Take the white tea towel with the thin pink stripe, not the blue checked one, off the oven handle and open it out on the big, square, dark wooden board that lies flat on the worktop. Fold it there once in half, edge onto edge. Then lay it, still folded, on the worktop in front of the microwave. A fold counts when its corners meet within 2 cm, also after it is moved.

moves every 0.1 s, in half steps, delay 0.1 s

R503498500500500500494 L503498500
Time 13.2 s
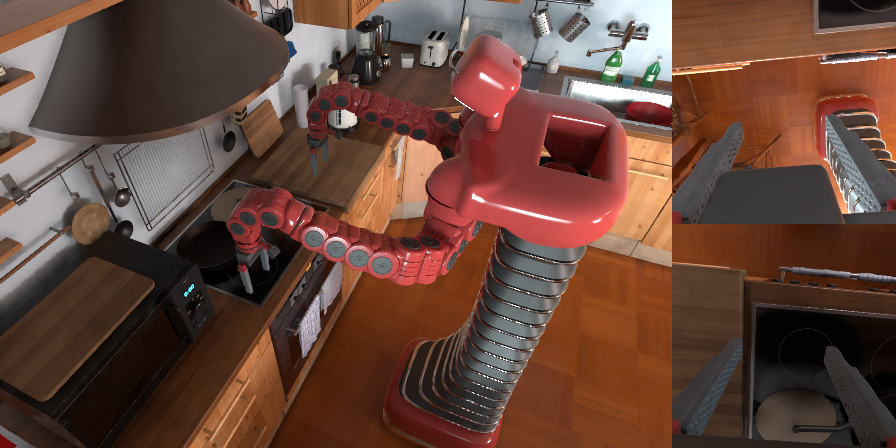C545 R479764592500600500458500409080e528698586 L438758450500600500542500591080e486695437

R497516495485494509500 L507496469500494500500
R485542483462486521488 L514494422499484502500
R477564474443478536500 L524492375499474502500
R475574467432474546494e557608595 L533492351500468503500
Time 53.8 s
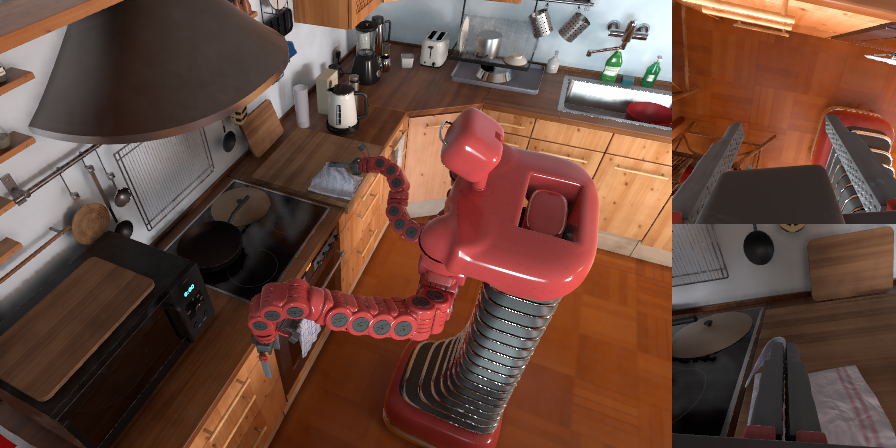C545 R486796640409522536540524588002e554810576 L447805412499600500515500599080e496743413

hold
hold
hold
hold
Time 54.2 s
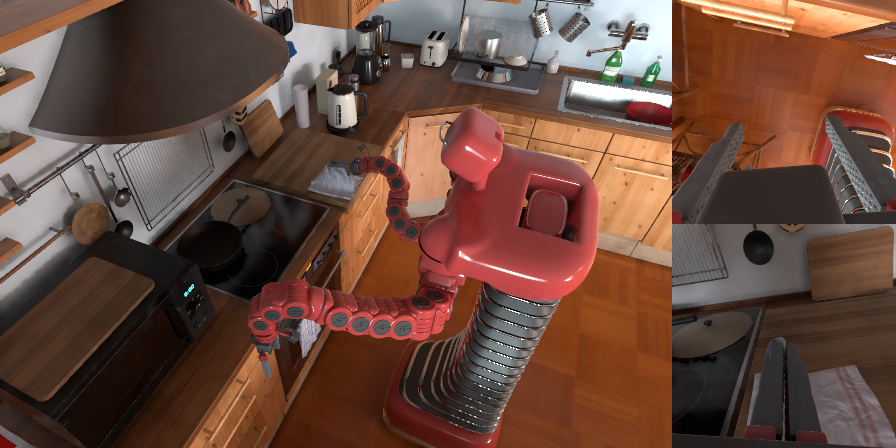C545 R486796640409522536540524588002e554810576 L447805412499600500515500599080e496743413

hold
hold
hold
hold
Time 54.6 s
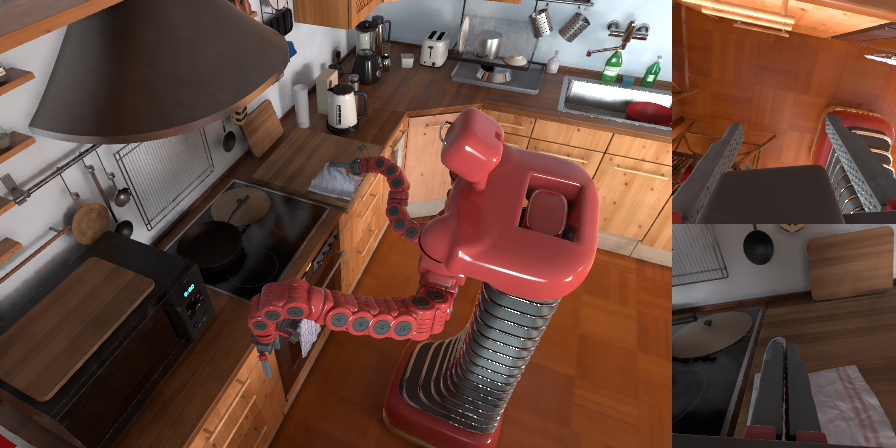C545 R486796640409522536540524588002e554810576 L447805412499600500515500599080e496743413

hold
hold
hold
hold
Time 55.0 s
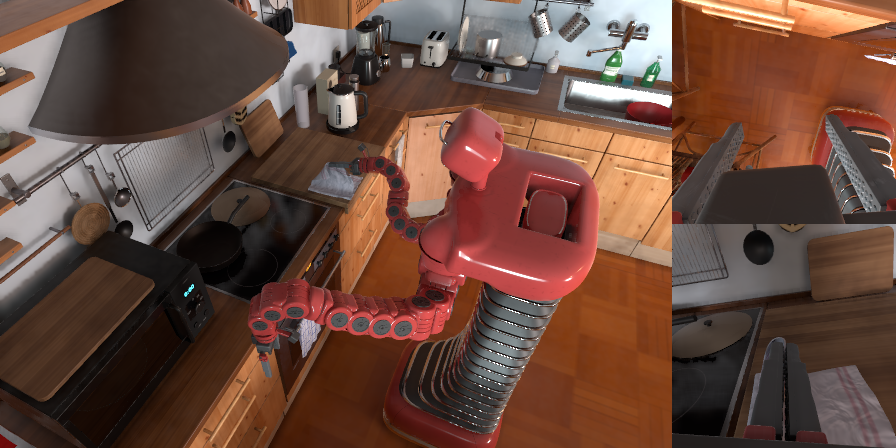C545 R486796640409522536540524588002e554810576 L447805412499600500515500599080e496743413

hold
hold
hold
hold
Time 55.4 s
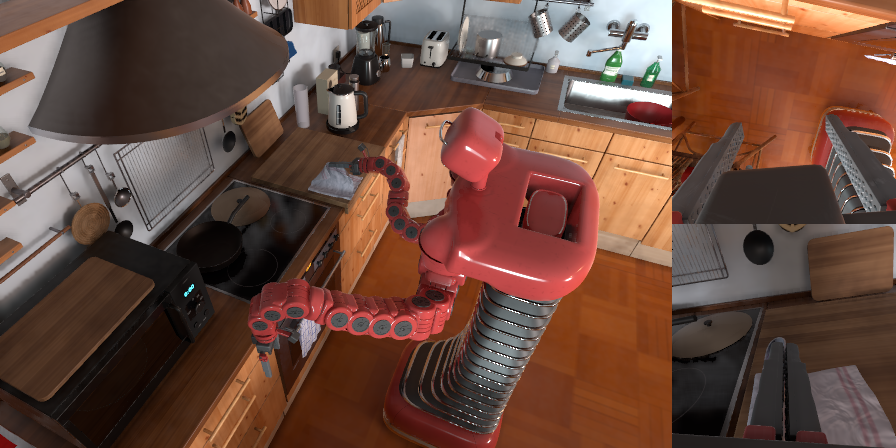C545 R486796640409522536540524588002e554810576 L447805412499600500515500599080e496743413

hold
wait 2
R508518519495500503500
R511536537491500505500
R514552553487500507500
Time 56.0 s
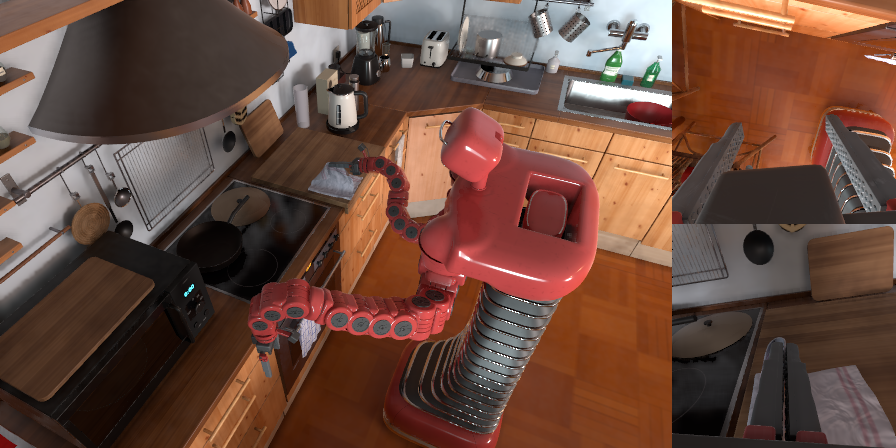C545 R486796640409522536540524588002e554810576 L447805412499600500515500599080e496743413

R515558558484500507500e533530548
R518556561482500509500
R519558556482500509500
R522552549484500507500
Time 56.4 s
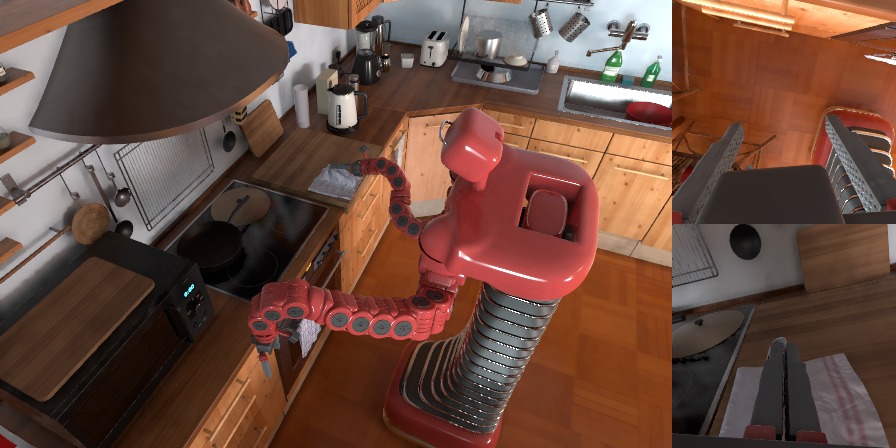C545 R487805648408521534539532586002e559814583 L447805412499600500515500599080e496743413

R524548540488502506500
R526544531492502504500
R525542523493500502500
R526538521493500502500
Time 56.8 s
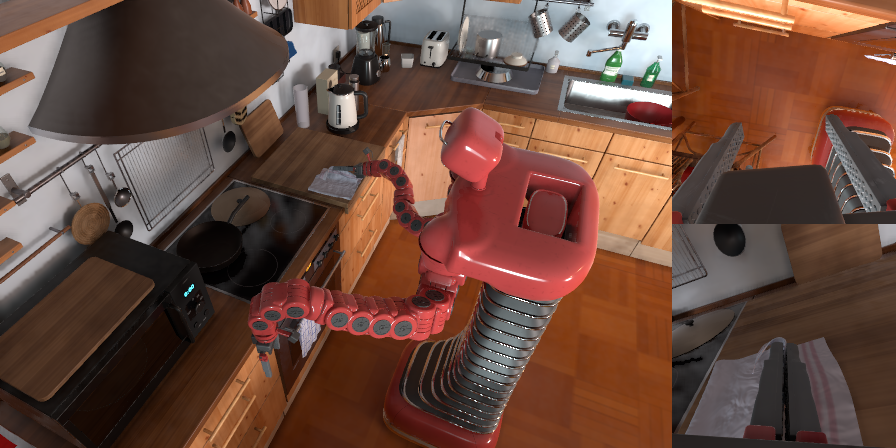C545 R490813655408520532538540583002e564818588 L447805412499600500515500599080e496743413

R526534519493500502500
R520524514495500503500
R512514507
hold
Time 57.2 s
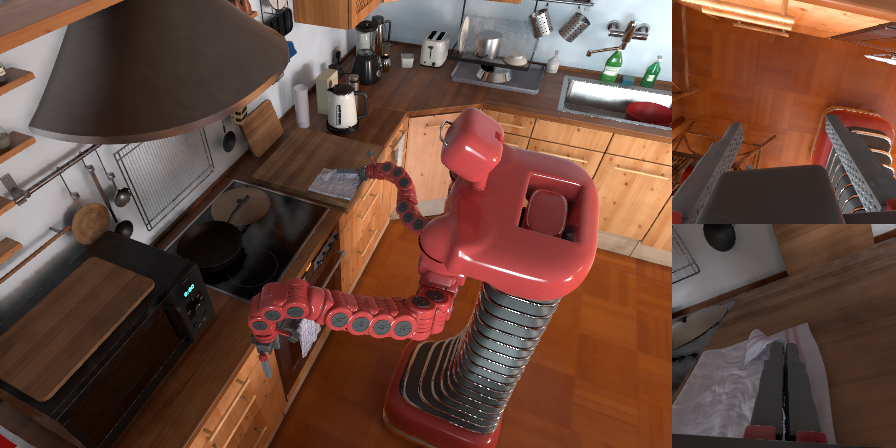C545 R494819658407520532538543582002e568821590 L447805412499600500515500599080e496743413

hold
hold
hold
hold
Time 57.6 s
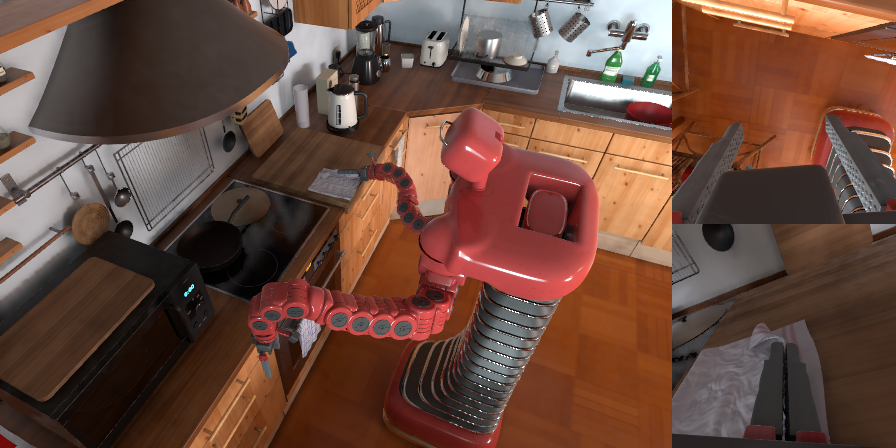C545 R494820658407520532537544582002e568821591 L447805412499600500515500599080e496743413

hold
hold
hold
hold
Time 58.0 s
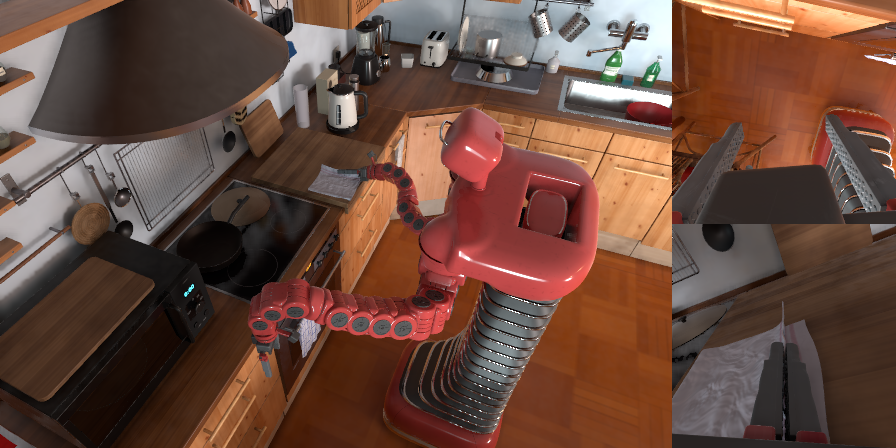C545 R494820658407520532537544582002e568821591 L447805412499600500515500599080e496743413

hold
hold
hold
R505498504
R507498508500500500534
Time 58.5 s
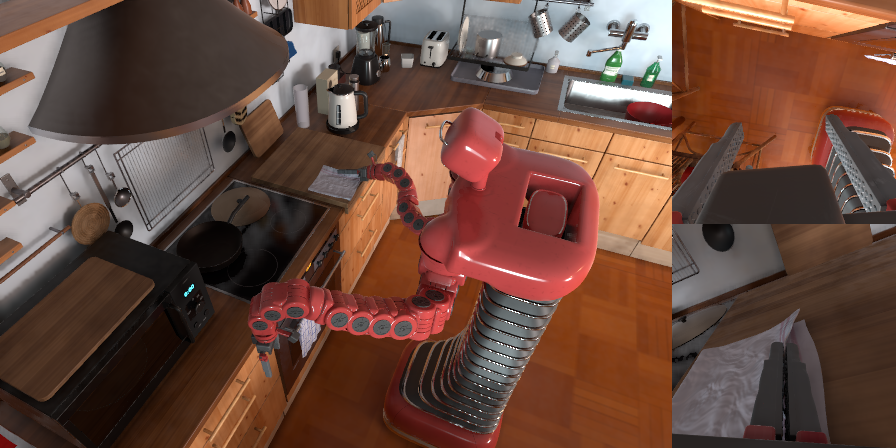C545 R494820658407520532537544582002e568821591 L447805412499600500515500599080e496743413

hold
hold
R503498503
hold
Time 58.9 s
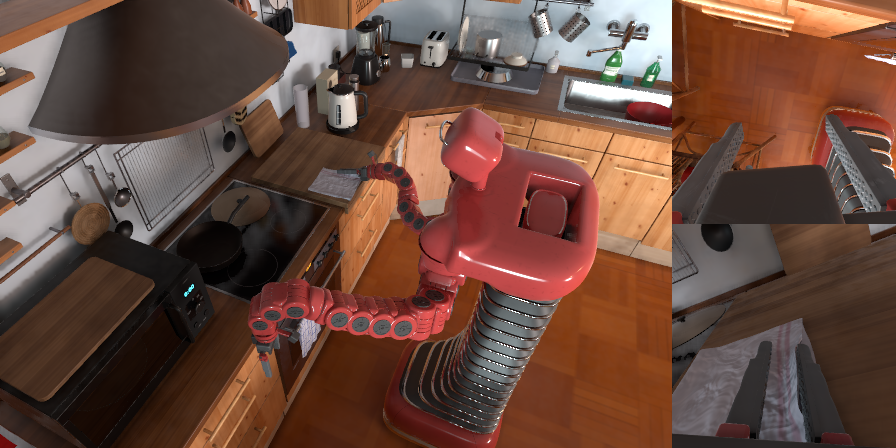C545 R495820659407520532537544582031e569821591 L447805412499600500515500599080e496743413

hold
R503496503
R512490507
R521478512
R530456511
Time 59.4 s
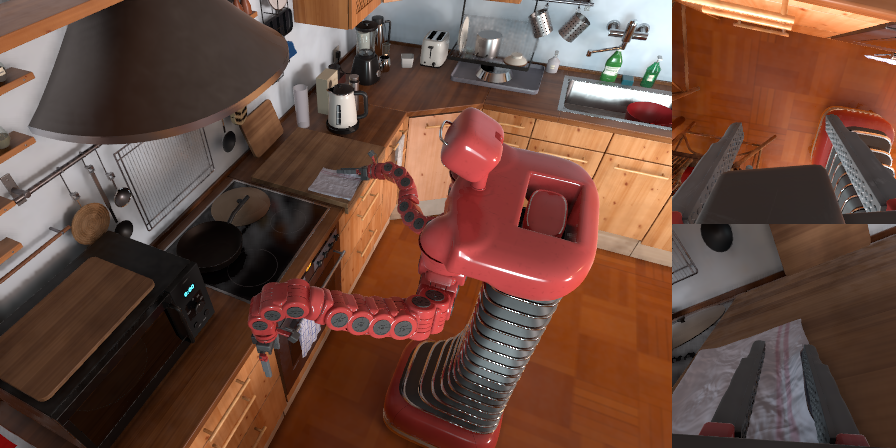C545 R495819660407520532537544582036e569821592 L447805412499600500515500599080e496743413

R531436507501500498497
R531424494502504491500
R526426480502510481488
R523438462506518467500
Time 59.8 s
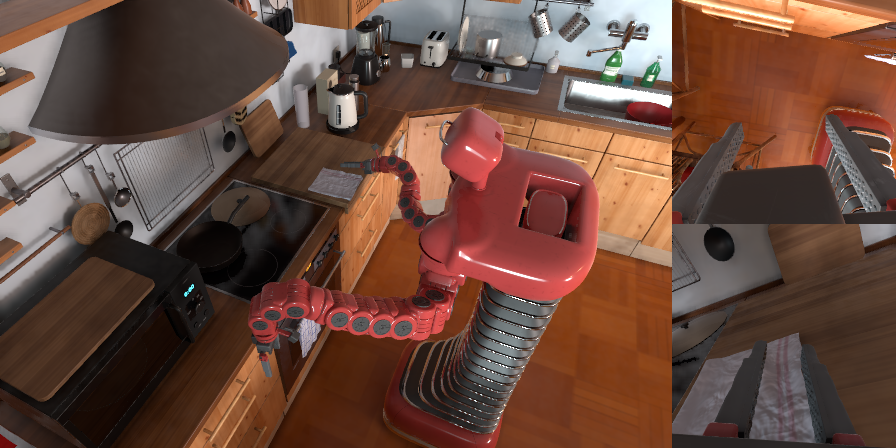C545 R500810660408522533539542582026e570817594 L447805412499600500515500599080e496743413

R518452445508526452492e422438434
R517462434510532444500e405432418
R521462430511536439493e394424409
R524460426512538438500e392426408
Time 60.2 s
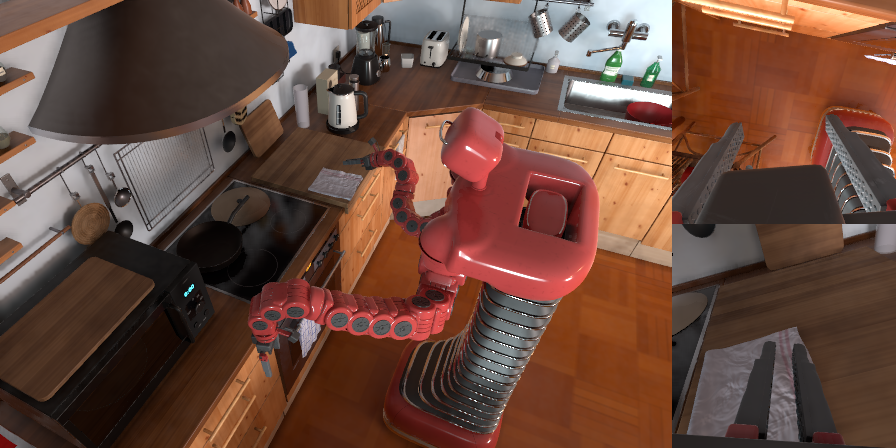C545 R502803653421541545558526577009e560808586 L447805412499600500515500599080e496744413

R524462429512536440500e397430411
R520466447508528458500e422446434
hold
R512488489
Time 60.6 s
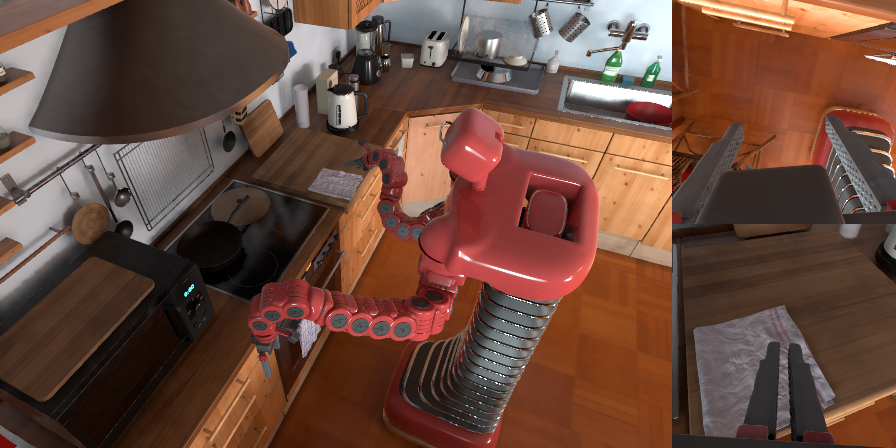C545 R505798643444558560575503566008e544797573 L447805412499600500515500599080e496744413

hold
L503496503
R503498500501500498500
hold
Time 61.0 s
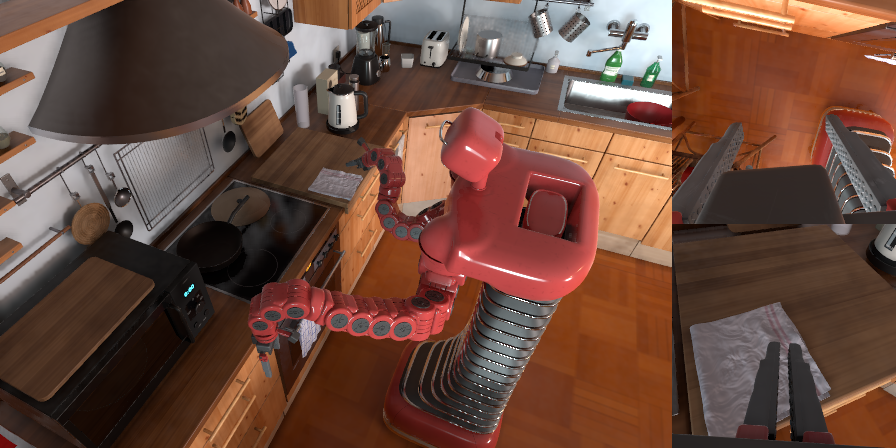C545 R506797642447559561576501565008e542796571 L447805412499600500515500599080e496744413

hold
R549498542500512500500 L485500557505500504497
R595498582499524502500e513472518 L468502616509502508494
R639500615499534502500 L455504667512504510500
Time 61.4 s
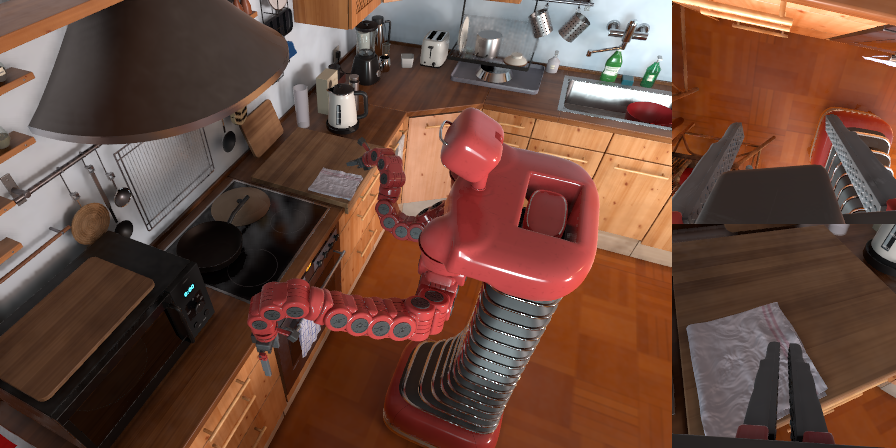C545 R509797644449559563578500563008e542796571 L446806415499600501515499599080e495744413

R659500621500538500500e524442524 L455502690512506510497e475512560
R671500616501540498500e514454511 L458500695512506510500e465520598
R679498606501542498500 L466500694510506510496
R687498600500542500500e536482545 L473504692508508509500e463538616
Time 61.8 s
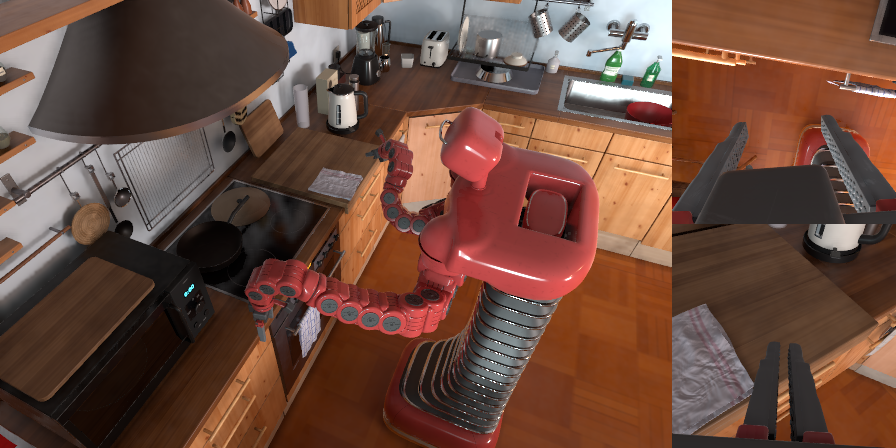C545 R532797661462559571588501547008e546789576 L438805444493599508518493598067e491746425

R690498592500542500500 L478500696507506511500
R693498579500542500500 L487496698507506511500
R696494569498542499500 L492494697504506511494e483508625
R701496554500540500500 L501494696503506513500
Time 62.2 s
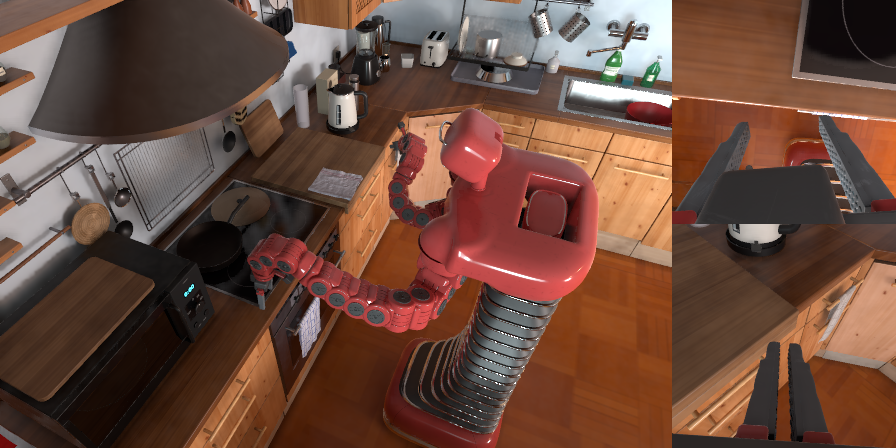C545 R561798676479559578597500526008e555786586 L434806474488599512522491597062e486750443

R704496544500540500500e555504550 L508496697503506513497e495518640
R705498532500540500500 L518498694501504514500
R706498522500540500500e558498539 L526502693501504514497e513522647
R706498512500542500500 L531504690500504516500
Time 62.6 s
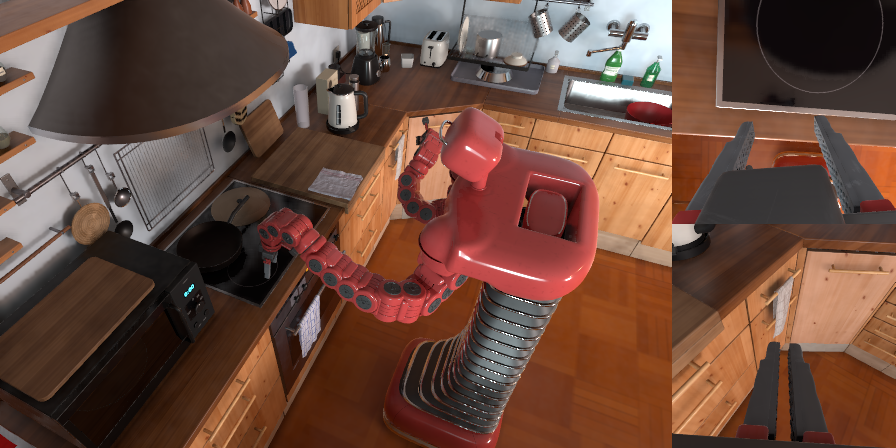C545 R592797683496559581600500505008e567786597 L436806504483598513525492596055e485751464

R706498500500542500500 L540504689499504517497
R705496488500540500500e562506535 L548504685498504519500e543516648
R704496477500540500500e555502518 L558504683498504522497e554526652
R703496466500540500500 L567506681500504523500
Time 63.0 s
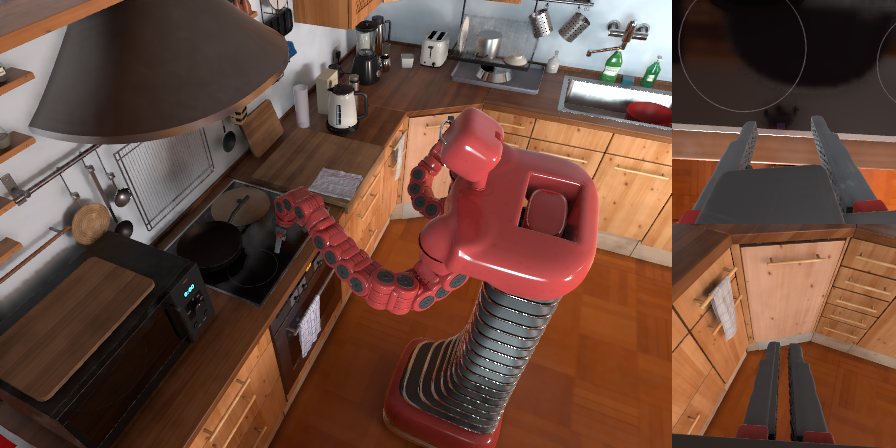C545 R623797683514558580599500483008e581786605 L442807534475596512528495596049e489752486

R692498460497538500500 L574504676500502526497
R643496466497528500500 L585502672500502528500
R583496477 L596502665500504531497
L604502661504504534500
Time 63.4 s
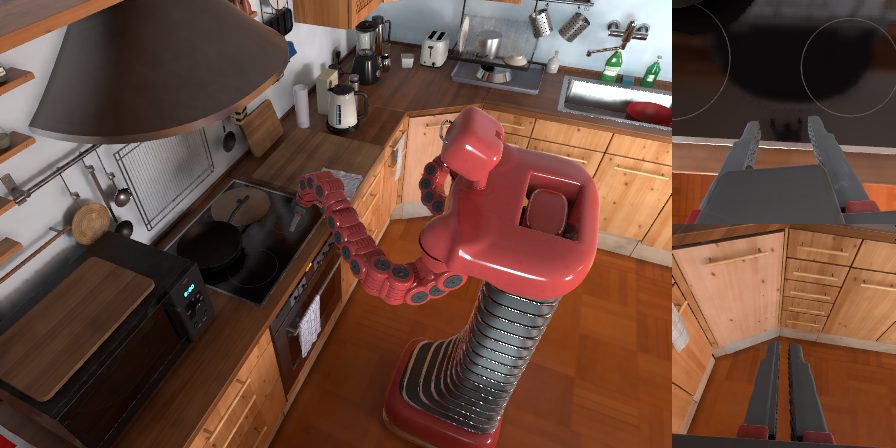C545 R651797678528559576594500465008e595786609 L453808562463592512529500596043e500754508

L609500652505506535497
L613500637508506535500
R503498497 L612498622509506533500e654616612
L615498609512504536497e664612599
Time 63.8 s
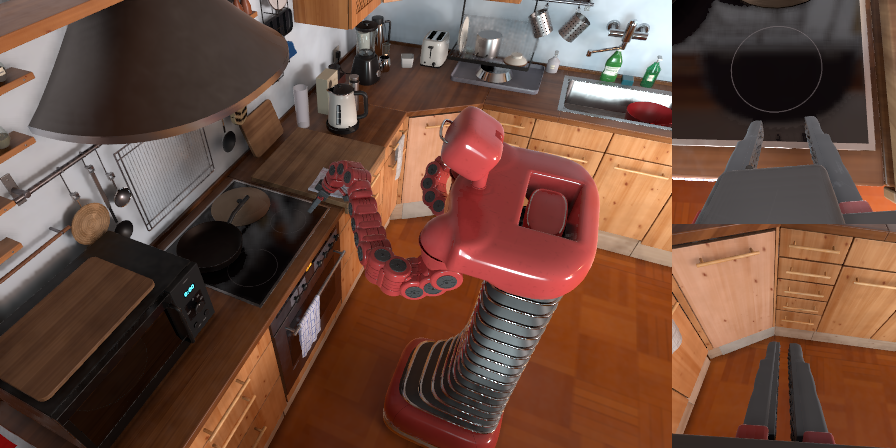C545 R653797677529559575593500463008e597786609 L470808586448584516533502594040e517759527

L625500606514506540500e677602584
L638496609519510544496e688598570
L651490612523516547500e699602556
L636492592522516543500e678596541
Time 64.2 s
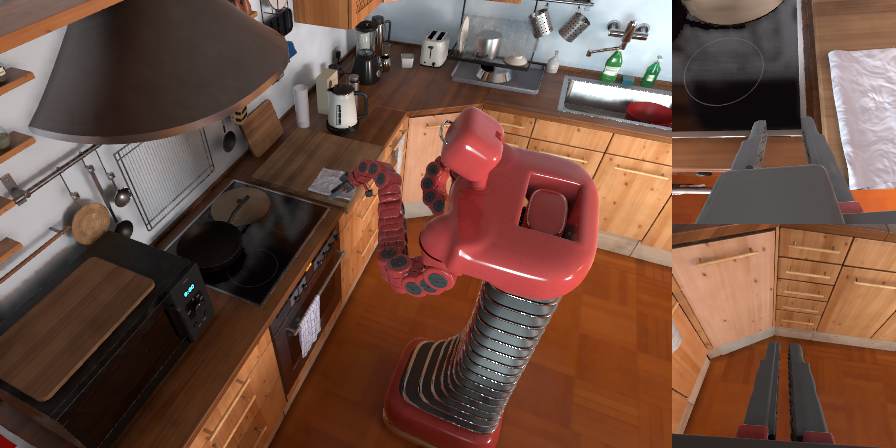C545 R653797677530559575593500463008e597786610 L489808604433570525536501593033e543776541

L594494558
L547494525508506519500
hold
hold
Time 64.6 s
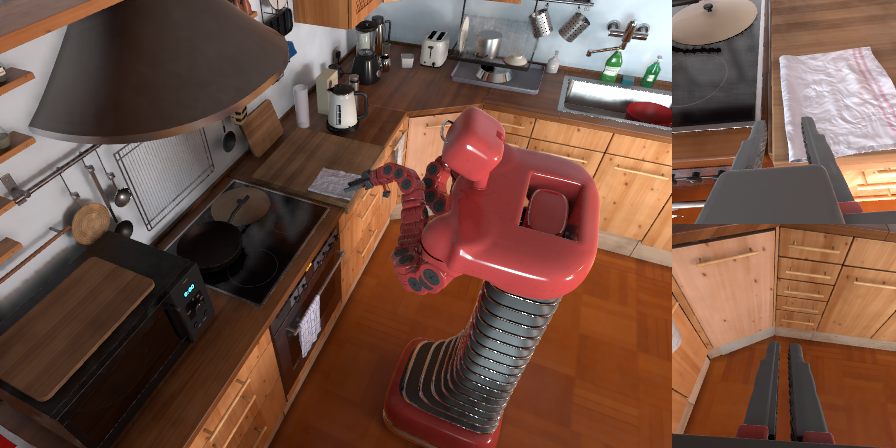C545 R653797677529559575593500464008e597786610 L504807614425557534541500591033e565787546

hold
hold
hold
hold
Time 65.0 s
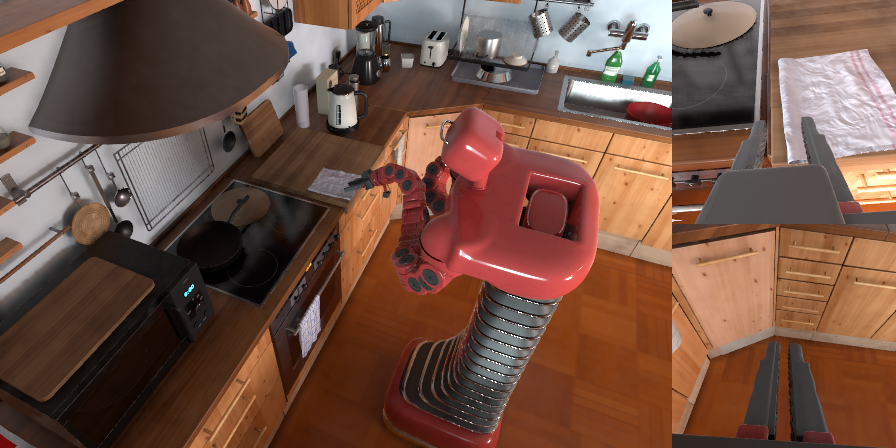C545 R653797677529559575593500463008e597786610 L504807614424556535542500591033e567788546

R499496494 L501496496
hold
L501496496
hold
hold
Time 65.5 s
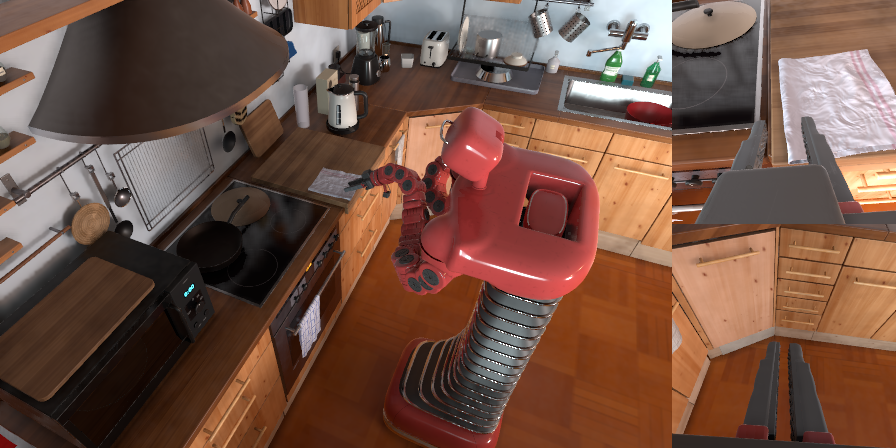C545 R653797677529559575593500464008e597786609 L504807614425556535542500591033e567788546

L478508505504498508500e498526509
L453516513507498516500e490546512
L434526521510500523500e479562514
L424528524513500526500
L423530525511502527500
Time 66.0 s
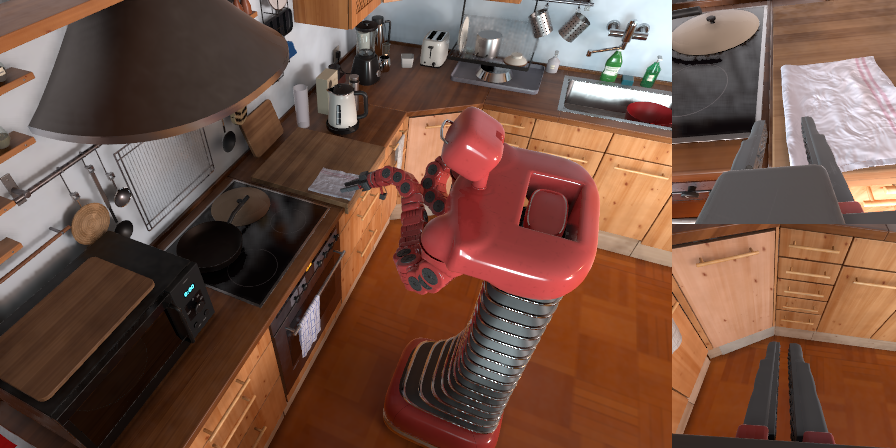C545 R653797677529559575593500464008e597786609 L498809616421550535541500591033e565793547

L422528527513502528500
L422528527513502528500
L427528526513502526500
L442532520511502522500
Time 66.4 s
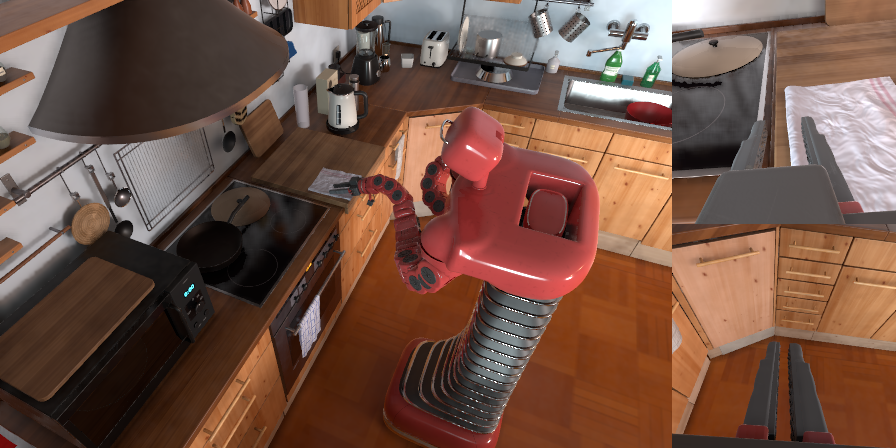C545 R653797677529559575593500464008e597786609 L486814620415536537541501591033e559802548

L460532511
L478534505
L490534500502502504492
L497524497
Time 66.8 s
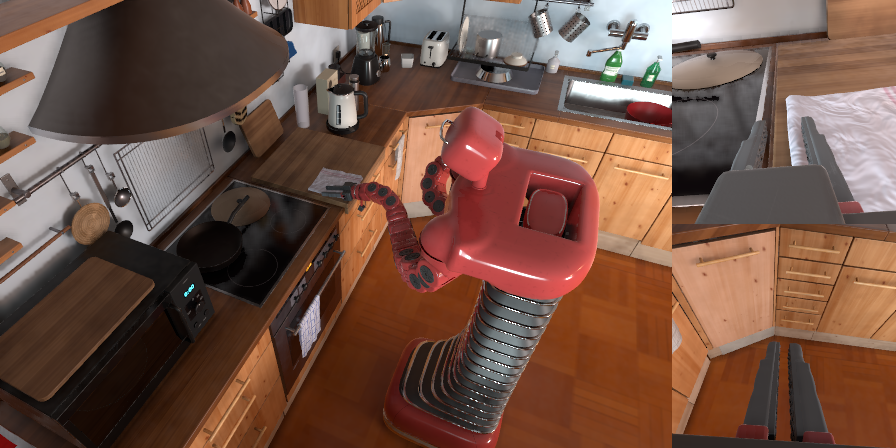C545 R653797677529559575593500464008e597786609 L478820623412527539541500591033e554808549

L498512496502500501484
L499502494
L499500494500500500492
L498500493
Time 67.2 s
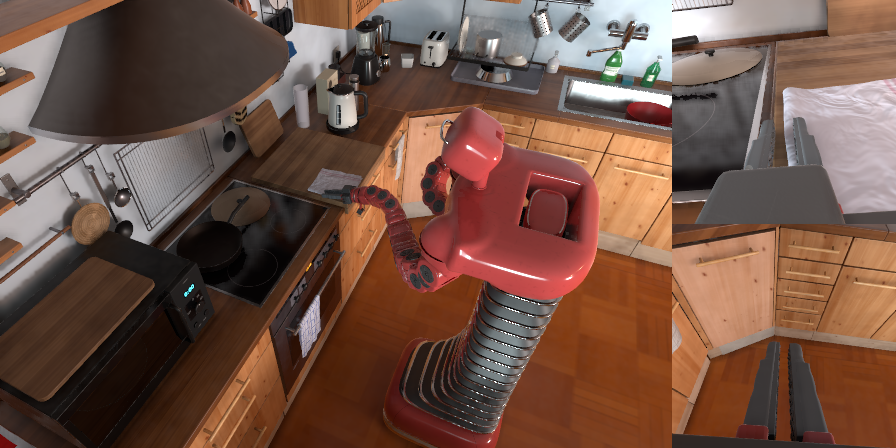C545 R653797677529559575593500463008e597786609 L478823623412526540541500591017e554810548

L498500493498500499495
L498500493
L498500493
L499500494
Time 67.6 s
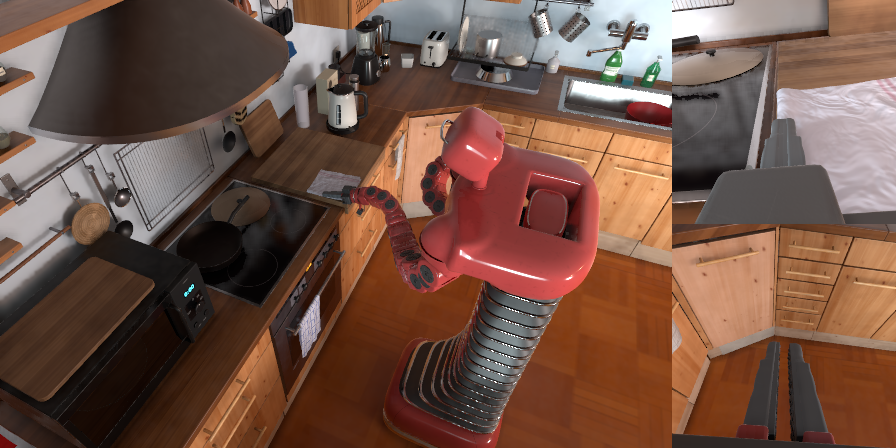C545 R653797677529559575593500464008e597786609 L478823622412526540541500591000e554810548

hold
hold
L503480497
L511460496500502497511
